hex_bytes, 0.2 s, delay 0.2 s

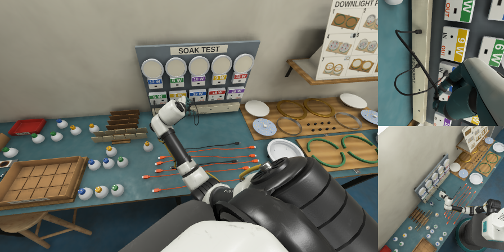R 16 532 536, 69 64 33, -51 10 86, 0, tips 12 36 125, 17 57 126, 7 45 63, -10 43 56, -22 42 51. Base. Head -36 50. Camera 717, 0 77 64, 100 0 0

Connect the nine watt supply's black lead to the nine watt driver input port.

7D08B57B367E7D1705FF480B7F57FC8038108008008007F1800800800800800800800800800800800
